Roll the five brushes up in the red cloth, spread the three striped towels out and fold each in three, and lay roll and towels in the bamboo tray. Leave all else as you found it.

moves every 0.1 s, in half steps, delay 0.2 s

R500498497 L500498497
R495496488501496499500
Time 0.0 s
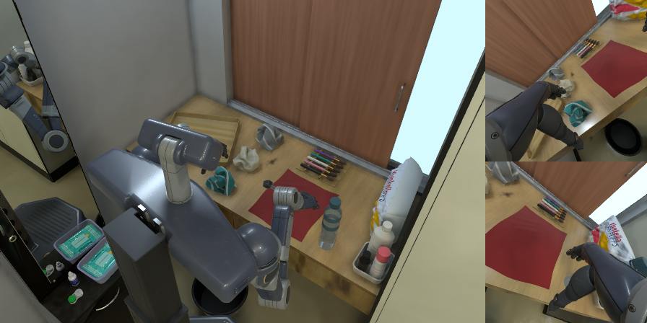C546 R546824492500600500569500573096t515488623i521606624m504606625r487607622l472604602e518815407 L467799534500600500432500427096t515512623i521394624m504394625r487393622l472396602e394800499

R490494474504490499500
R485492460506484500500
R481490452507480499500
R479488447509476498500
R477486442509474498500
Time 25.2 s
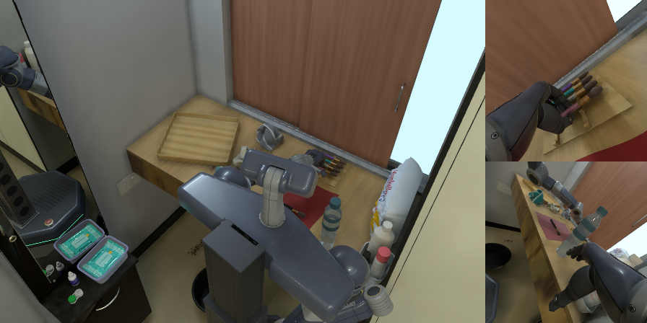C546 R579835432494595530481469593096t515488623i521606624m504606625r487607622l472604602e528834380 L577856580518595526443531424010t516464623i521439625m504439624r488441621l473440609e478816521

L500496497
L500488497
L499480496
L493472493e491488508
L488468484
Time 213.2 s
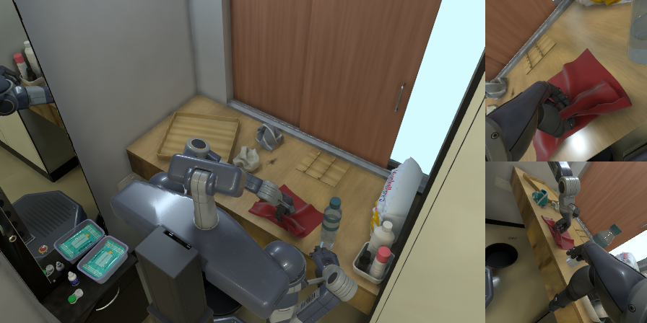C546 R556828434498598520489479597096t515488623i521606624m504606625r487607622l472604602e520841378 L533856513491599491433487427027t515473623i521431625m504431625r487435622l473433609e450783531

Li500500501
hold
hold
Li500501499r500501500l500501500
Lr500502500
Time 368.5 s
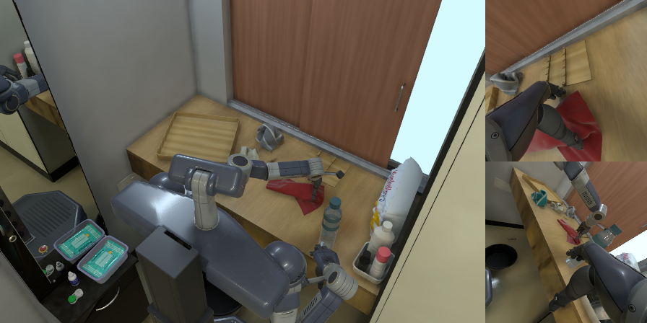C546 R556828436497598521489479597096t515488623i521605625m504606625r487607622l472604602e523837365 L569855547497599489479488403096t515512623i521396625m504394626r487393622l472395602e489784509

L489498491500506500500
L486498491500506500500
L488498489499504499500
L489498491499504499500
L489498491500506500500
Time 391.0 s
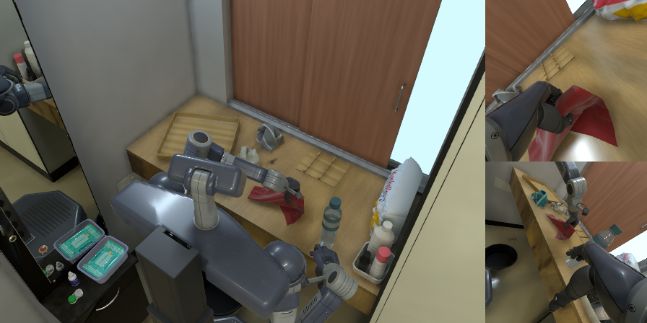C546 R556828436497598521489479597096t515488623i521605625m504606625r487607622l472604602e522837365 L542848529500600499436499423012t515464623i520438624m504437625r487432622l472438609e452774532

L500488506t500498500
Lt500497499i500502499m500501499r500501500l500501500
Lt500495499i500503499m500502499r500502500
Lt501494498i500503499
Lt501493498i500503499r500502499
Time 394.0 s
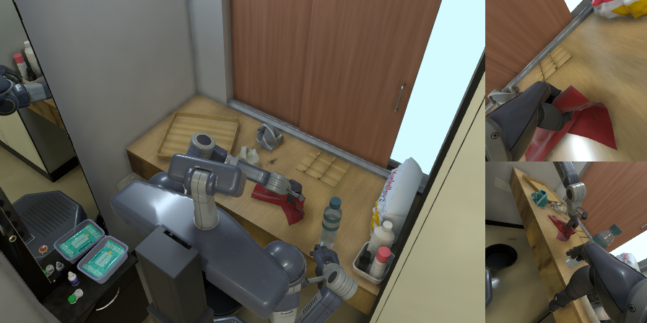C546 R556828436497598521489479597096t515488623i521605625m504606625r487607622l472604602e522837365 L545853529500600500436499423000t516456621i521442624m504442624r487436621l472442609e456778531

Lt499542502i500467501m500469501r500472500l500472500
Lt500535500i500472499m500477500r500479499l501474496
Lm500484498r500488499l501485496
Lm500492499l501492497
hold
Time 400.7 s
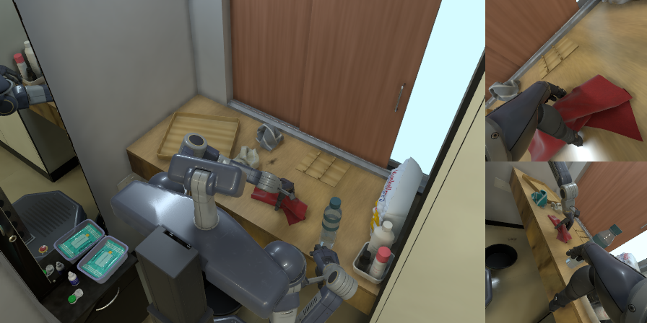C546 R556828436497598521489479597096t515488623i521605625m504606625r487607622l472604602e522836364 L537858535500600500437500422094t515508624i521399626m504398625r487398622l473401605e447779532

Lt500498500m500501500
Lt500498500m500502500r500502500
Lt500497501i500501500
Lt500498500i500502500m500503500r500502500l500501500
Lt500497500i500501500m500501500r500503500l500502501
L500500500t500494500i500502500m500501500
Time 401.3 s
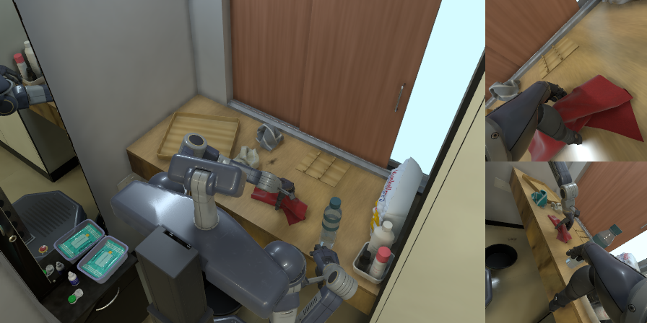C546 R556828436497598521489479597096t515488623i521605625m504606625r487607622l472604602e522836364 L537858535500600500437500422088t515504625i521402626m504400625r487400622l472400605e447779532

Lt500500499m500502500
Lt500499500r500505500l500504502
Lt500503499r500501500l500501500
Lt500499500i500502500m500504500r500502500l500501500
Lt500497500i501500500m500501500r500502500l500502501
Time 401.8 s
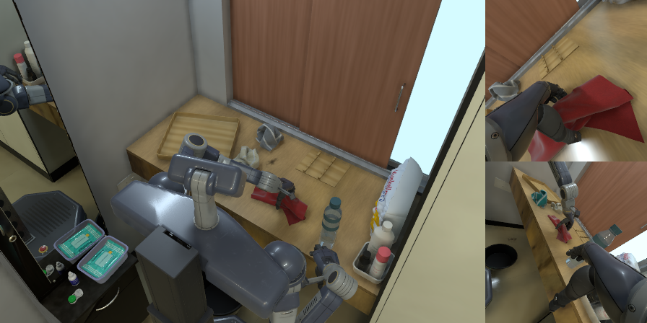C546 R556828436497598521489479597096t515488623i521605625m504606625r487607622l472604602e522836364 L537858536500600500437500422082t515501625i521404626m504403625r487406622l472404607e448779532

Lt500491501i500503500m500502500r500504500l499501501
Lt500499500i500499500r500503500l499500500
Lt500496500i500502500m500503500r500503500l500502501
Lt500501499m500503500r500501500l501500500
Li500503499m500503500l500499500
Lt499500500i500499500m500501500r500502500l500501501
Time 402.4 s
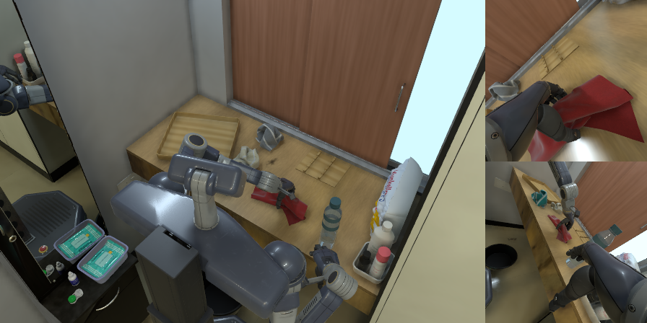C546 R556828436497598521489479597096t515488623i521605625m504606625r487607622l472604602e522836364 L537858536500600500437500422076t515497625i521405626m504406625r487409622l472407608e448779532

L500498500t500494500i500501500m500502500r500503500l500504501
Lt500498500i500504500m500503500r500502500l500502501
Lt500497500i500502500m500501500r500502500l500502501
Lt500493500i500504500m500503500r500503500l500503500
Lt500499500i500503500m500504500r500502500l500502500
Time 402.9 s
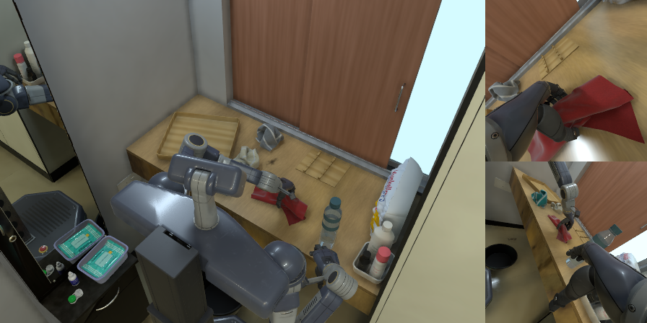C546 R556828436497598521489479597096t515488623i521605625m504606625r487607622l472604602e522836364 L537858536500600500437500422068t515493624i521410626m504411625r488412622l472410609e448779532

Li500504500
Lt500499500i500504500m500505500r500503500l500502500
Lt500498500i500504500
L500498500t500496500i500501500m500501500r500504500l500504500
Lt500491500i500503500m500502500r500504500l500504500
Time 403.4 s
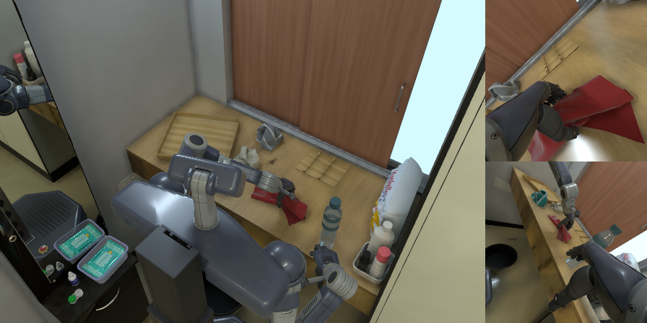C546 R556828436497598521489479597096t515488623i521605625m504606625r487607622l472604602e522836364 L537858536500600500437500422059t515490624i521415626m504416625r488416622l473415609e448779532

Lt500487499i500505500m500503500r500504500
Li500506500r500503500l500502500
Lt501490498i500506499m500505499r500504500l500504500
Lt500493499i500506499m500506499r500506500l500506500
Lt500494499i500505499r500506500
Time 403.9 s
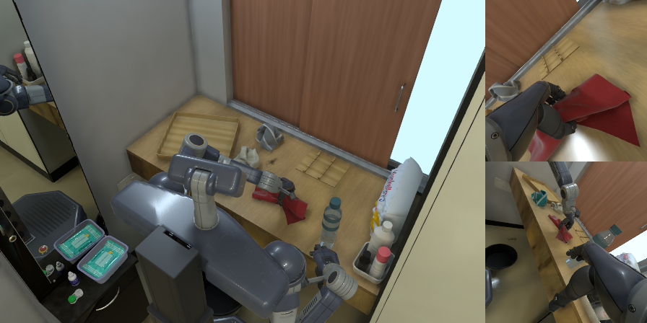C546 R556828436497598521489479597096t515488623i521605625m504606625r487607622l472604602e522836364 L537858536500600500437500422042t515478624i521421625m504420625r488421622l473419609e448779532

L500500500t500498500i500503500m500504500r500505500l500504500
Lt500500501r500504500l500503500
Lt500502501l500503500
Lm500501500r500503500l500503500
Lm500501500
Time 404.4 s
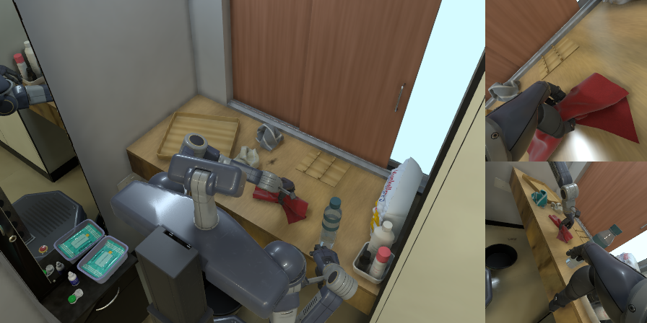C546 R556828436497598521489479597096t515488623i521605625m504606625r487607622l472604602e522836364 L538858536500600500437500422035t515475624i521426625m504425625r488428622l473426609e448779532

Lt500501500l500502500
hold
Lt500501500
L497498500500498500500i500499500
L496498498500490500500t500501500r500501500
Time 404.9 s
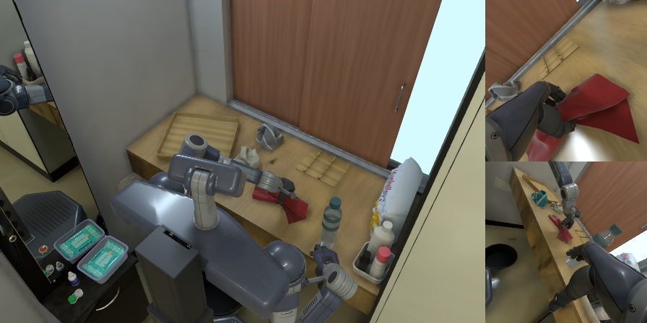C546 R556828436497598521489479597096t515488623i521605625m504606625r487607622l472604602e522836364 L538858536500600500437500422036t515477624i521426625m504426625r488430622l473429609e448779532

L494498497500480500500
L494500497500476500500
L493500498500476500500
L493500498500478500500
L493498498500478500500e519498497
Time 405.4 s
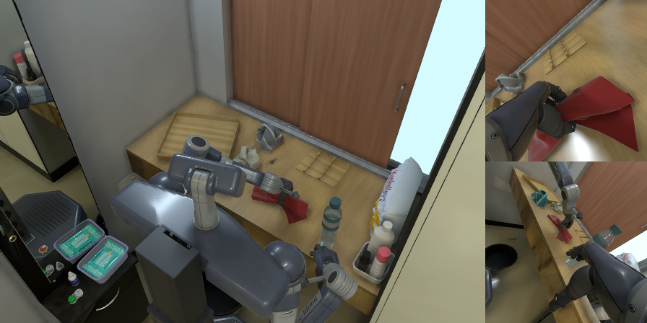C546 R556828436497598521489479597096t515488623i521605625m504606625r487607622l472604602e522836364 L536858536500600500451500413038t515478624i521425625m504426625r488431622l473429609e450781531

L494498500500476500500
L494498500500476500500
L493500498500476500500
L493500498500476500500
L494498497500478500500
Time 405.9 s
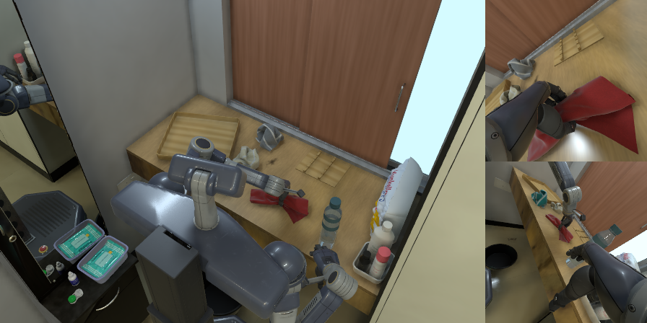C546 R556828436497598521489479597096t515488623i521605625m504606625r487607622l472604602e523837364 L535858536500600500472500404038t515478624i521425625m504426625r488431622l473429609e455782530

L493498498500478500500
L493500498500476500500
L493500498500476500500
L494498500501476501500e520500493
L494498500501478501500
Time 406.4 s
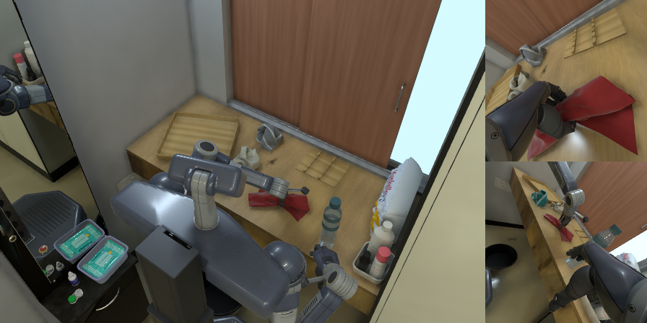C546 R556828436497598521489479597096t515488623i521605625m504606625r487607622l472604602e523837364 L534858535501600500492500400038t515478624i521425625m504426625r488431622l473429609e458785529

L493500498500478500500
L493500498500476500500
L493498498500476500500
L493498498500476500500
L493500498500476500500
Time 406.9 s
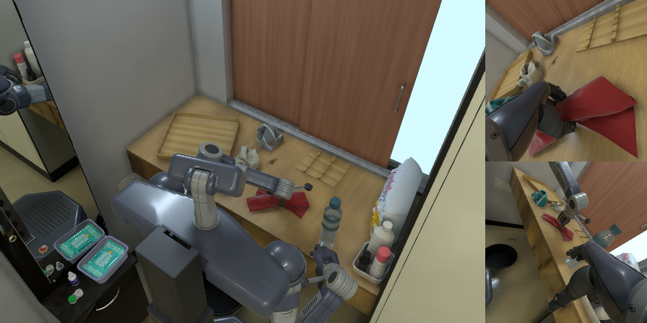C546 R556828436497598521489479597096t515488623i521605625m504606625r487607622l472604602e522836365 L532858535500600500516500401038t515478624i521425625m504426625r488431622l473429609e463786526

L494500500500478500500e516500494
L494500500500478500500
L496498498500478500500
L494498497500486500500
hold
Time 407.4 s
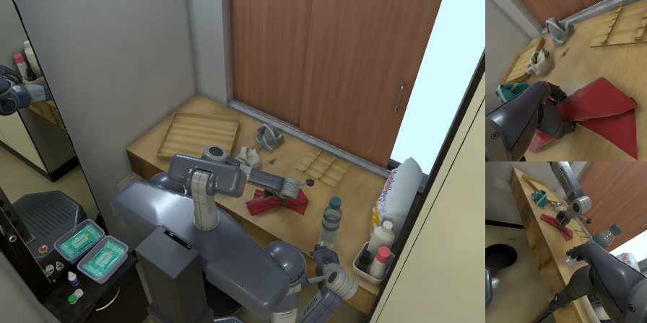C546 R556828436497598521489479597096t515488623i521605625m504606625r487607622l472604602e523837364 L531858535500600500536500407038t515478624i521425625m504426625r488431622l473429609e466787525

hold
hold
Lt500501500r500499500l500499500
Lt500504501i500498501m500497501r500495500l500495500
Lt500507501i500496501m500494501r500490500l500490500
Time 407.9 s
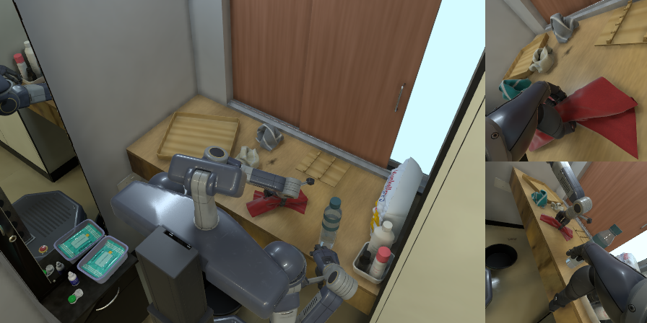C546 R556828436497598521489479597096t515488623i521605625m504606625r487607622l472604602e523837364 L531858535500600500539500408038t515478624i521425625m504426625r488431622l473429609e467788524

Lt500507500i500495500m500494500r500490500l500490500
Ll500493500
Lm500498500
Lt500501500
hold
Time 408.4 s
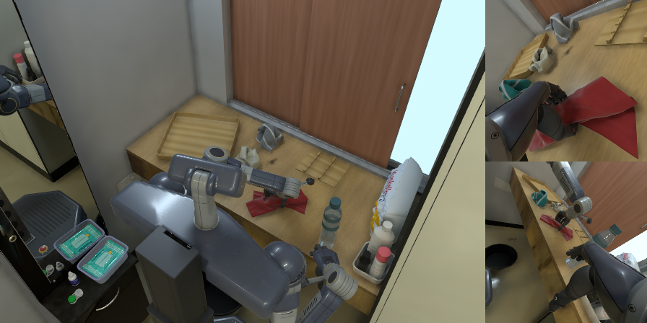C546 R556828436497598521489479597096t515488623i521605625m504606625r487607622l472604602e523837364 L531858535500600500539500408051t515486624i521420625m504420625r488420622l472417609e467788524

Lt500503500i500497500m500497500r500497500l500497500
Lt500503500
hold
hold
Lt500504500i500497500m500497500r500496500l501499500
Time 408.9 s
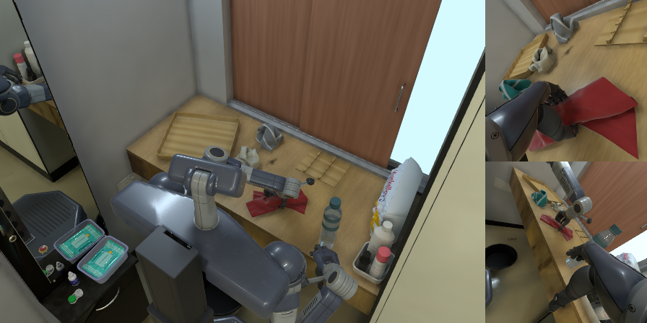C546 R556828436497598521489479597096t515488623i521605625m504606625r487607622l472604602e523837364 L531858535500600500539500408057t515489624i521417625m504417625r488417622l472414609e467788524

hold
Ll500499500
Ll499498500
Lt500503500i500497500m500496500r500497500l499495499
Ll500496499
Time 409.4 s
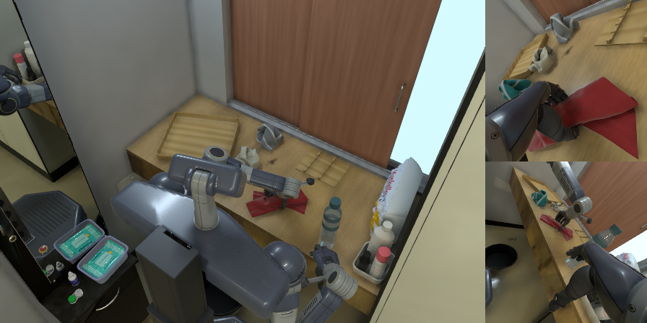C546 R556828436497598521489479597096t515488623i521605625m504606625r487607622l472604602e523837364 L531858535500600500539500408064t515493624i521414625m504414625r488413622l473412609e467788524

Li500497500
hold
Lt500504500i500496500m500497500r500496500l500497499
hold
hold
hold
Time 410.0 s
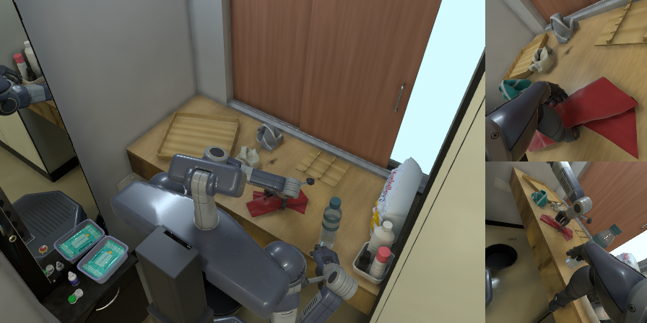C546 R556828436497598521489479597096t515488623i521605625m504606625r487607622l472604602e523837364 L531858535500600500539500408071t515496624i521410625m504410625r487410622l473408608e467788524

Lt500503500i500497500m500497500r500497499l500498499
hold
Lm500497500r500498500l500498499
hold
Lt500503500i500497500m500496500r500497500l499495498
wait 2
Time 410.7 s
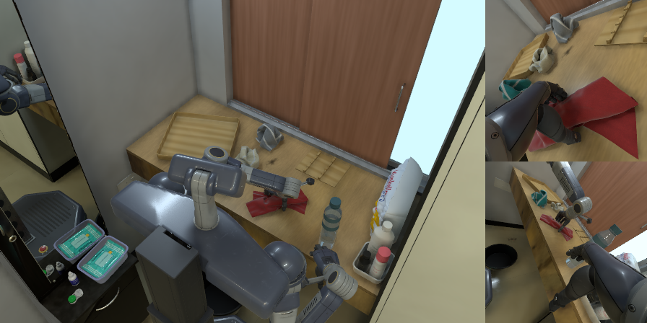C546 R556828436497598521489479597096t515488623i521605625m504606625r487607622l472604602e523837364 L531858535500600500539500408083t515502624i521404625m504404625r487404622l473405607e467788524

hold
L500488500t500505499i500495500m500495500r500494500l500496498
L499472499500502500500
L494456497500508500500r500496500
L489448497500512500500
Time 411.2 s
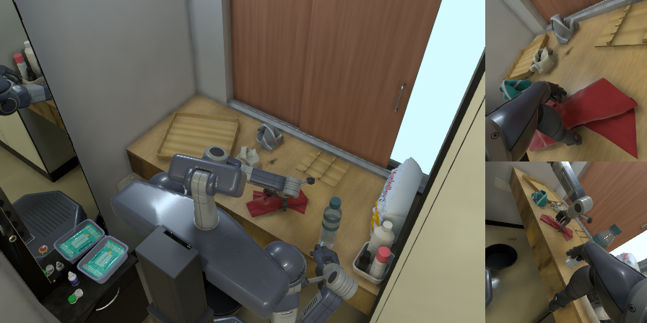C546 R556828436497598521489479597096t515488623i521605625m504606625r487607622l472604602e523837364 L531855535500600500539500408095t515508624i521397625m504398625r487397622l472399604e467787525

L486450496500518500500e475468517
L486454494500528500500e471464518
L487468495500546500500e452470522
L493486498500570500500e437476522
L497496500499586501500e422478522
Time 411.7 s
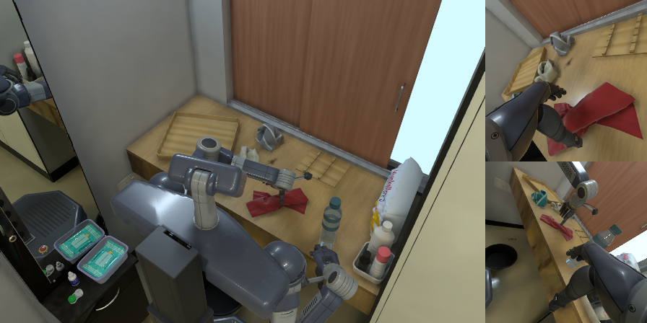C546 R556828436497598521489479597096t515488623i521605625m504606625r487607622l472604602e522837364 L528843534500600500514500401096t515509623i521397625m504397625r487396621l472398603e458779530

L499498499499590501500
L497500497499590499500e416478511
L499500499499592499500
L497498500499588499500e433478501
L499498499499580499500e452470500
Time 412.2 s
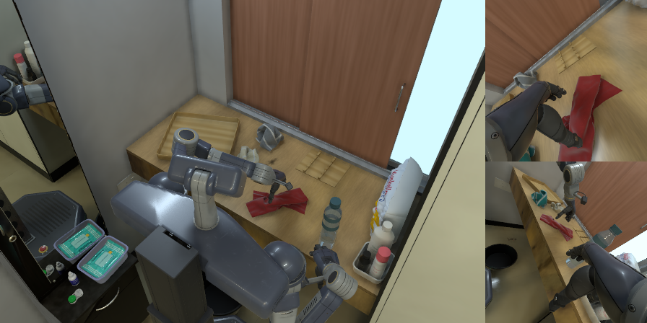C546 R556828436497598521489479597096t515488623i521605625m504606625r487607622l472604602e523837364 L528843534499600500442499419096t515509623i521397625m504397625r487396621l472398603e441774534

L499498499499572499500e473462497
L499498501500564497500
L500498503500558497500
L501498501500556500500
L501498501500560500500e492568497
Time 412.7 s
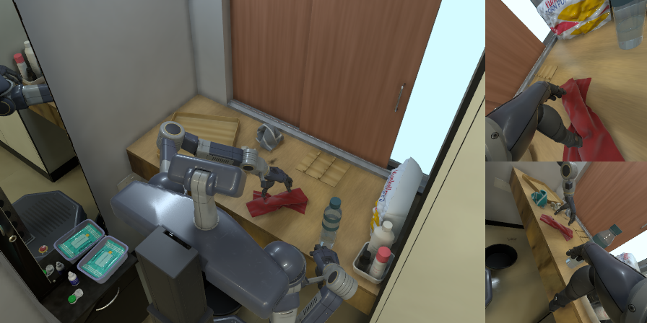C546 R556828436497598521489479597096t515488623i521605625m504606625r487607622l472604602e523837364 L528843534500600500402500481096t515509623i521397625m504397625r487396621l472398603e428767534

L500498500500566500500e498598491
L499500499500570500500e516594488
L499500499500580500500
L499500499500588500500
L500500497501592499500e586500500
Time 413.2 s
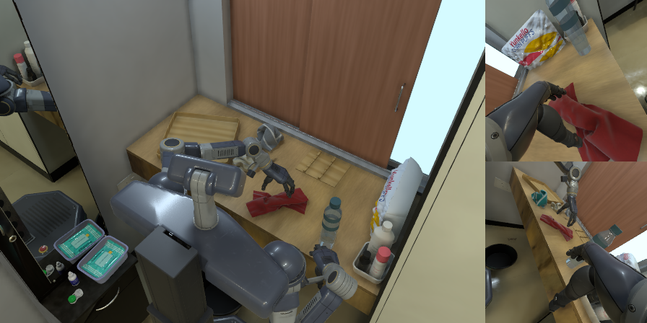C546 R556828436497598521489479597096t515488623i521605625m504606625r487607622l472604602e523837364 L528842534499600500410500544096t515509623i521397625m504397625r487396621l472398603e432786532

L500502497501586499500
L499510499500564500500
L499522499500540500500
L497532500501524501500
L497534500501516501500
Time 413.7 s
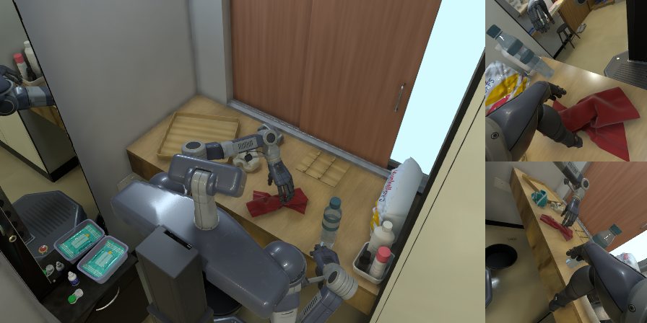C546 R556828436497598521489479597096t515488623i521605625m504606625r487607622l472604602e523837364 L528845534501600499457501590096t515509623i521397625m504397625r487396621l472398603e451787530

L499520499
hold
hold
L499500499
L504512496501496499500
L509522492501492499500e503508497
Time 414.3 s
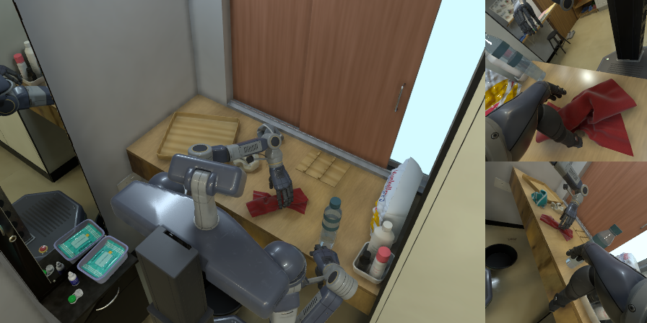C546 R556828436497598521489479597096t515488623i521605625m504606625r487607622l472604602e523837364 L528850534500600500464500593096t515509623i521397625m504397625r487396621l472398603e454789529

L506524492500490500500e500506497
L502522496500492500500t500500501i500501500m500501500r500501500l500501500
L497520500
L497516500500498500500
L499508499
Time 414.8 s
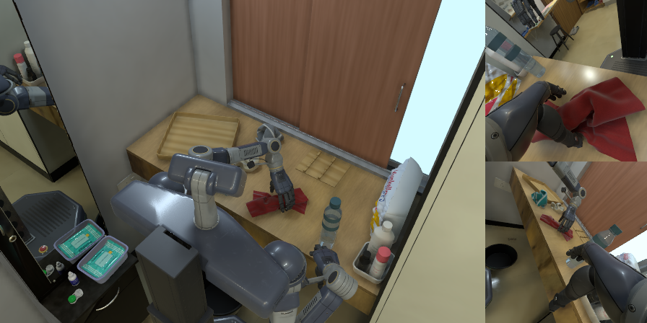C546 R556828436497598521489479597096t515488623i521605625m504606625r487607622l472604602e522836365 L530856533500600500458500591096t514509624i521398625m504397625r487397621l472399604e454791528

L499502499
hold
Lt500496501i500502500m500501500r500503500l500502501
Lt501491502i500504501m500502500
Lt500495500i500505500m500505500r500505500l500503502
Lt500498500i500502500m500501500r500505500l500504502
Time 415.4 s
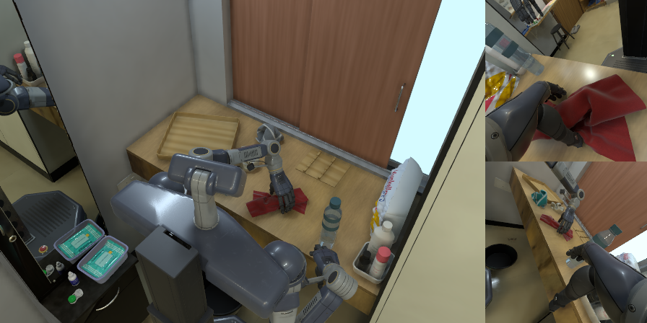C546 R556828436497598521489479597096t515488623i521605625m504606625r487607622l472604602e522836365 L530858533500600500458500591093t515507624i521399625m504398625r487399621l472399604e454792528

Lt500495500i500503500m500502500r500505500l500504502
Lt500499500i499500500m500501500r500504500
Lt500495500i500503500m500503500r500503500l500503502
Lt500502500i500499500m500501500
Lt500497500i500502500m500501500r500502500
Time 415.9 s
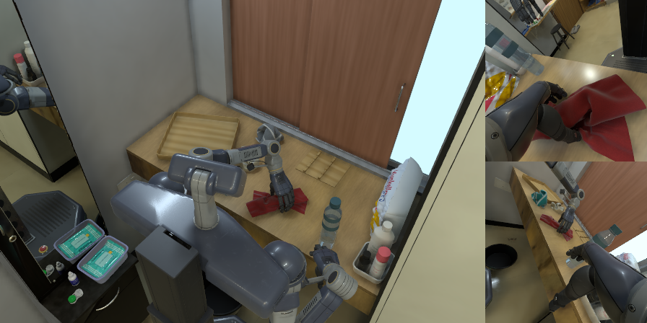C546 R556828436497598521489479597096t515488623i521605625m504606625r487607622l472604602e522836365 L530858533500600500458500591082t515500625i521404626m504402625r487406621l472405607e454792528

Lt500501500m500503500r500499500l501499500
Lt500498500m500501500r500502500l501501500
Lt500494500i500503500m500502500
Lt500502500i500499500r500503500l500502501
Lt500498500i500502500m500502500r500503500
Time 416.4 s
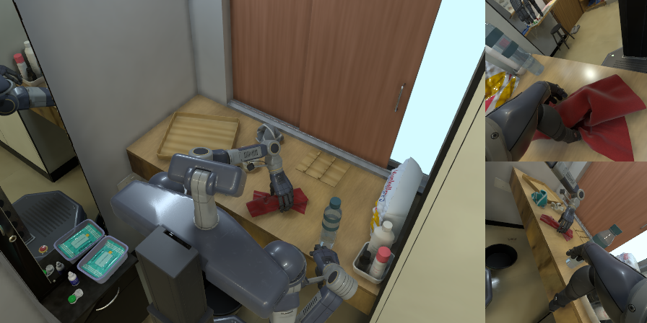C546 R556828436497598521489479597096t515488623i521605625m504606625r487607622l472604602e522836365 L530858533500600500458500591078t515499625i521406626m504404625r487408621l473408608e454792528

Lt500502499m500503500r500499500l499497499
Lt500499500i500501500m500501500r500501500l499499500
Lt500494500i500503500m500502500r500501500l500501500
Lt500499500i501500500m500501500r500503500l500502501
Lt500495500i500502500m500502500
Lt500502500i500499500m500501500r500502500
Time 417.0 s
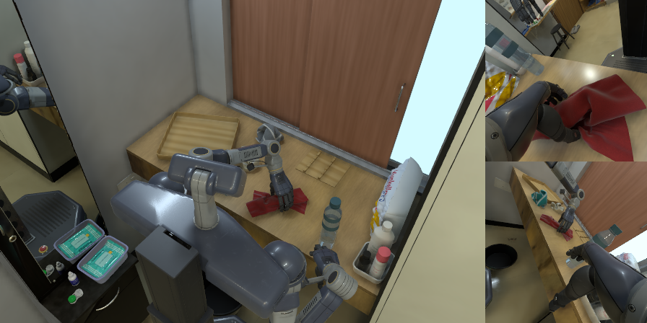C546 R556828436497598521489479597096t515488623i521605625m504606625r487607622l472604602e522836365 L530858533500600500458500591072t515495625i521409626m504407625r488410621l473410609e454792528

Lt500497500i500502500m500501500r500502500l500501500
Lt500501500m500503500r500499500l500499500
Lt500498500i500501500m500501500r500501500l500501500
Lt500494500i500503500m500502500r500501500
Lt500501500i500499500r500503500l500503500
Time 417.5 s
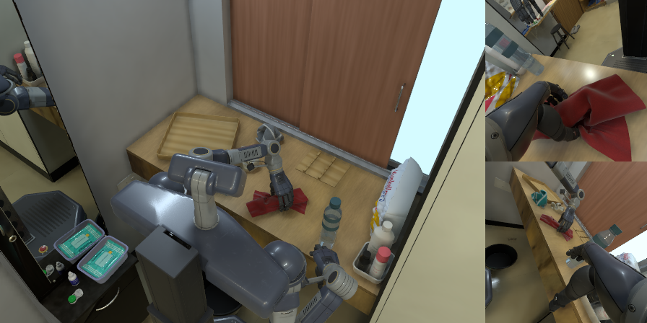C546 R556828436497598521489479597096t515488623i521605625m504606625r487607622l472604602e522836365 L530858533500600500458500591068t515494625i521411626m504410625r488412621l473410609e454792528

Lt500498500i500502500m500502500l500502500
Lt500501500i500502500m500503500r500500501l500499500
Lt500498500i500501500m500501500r500501500l500501500
Lt500493500i500503500m500501500
Lt500489499i500505500m500502500r500502500
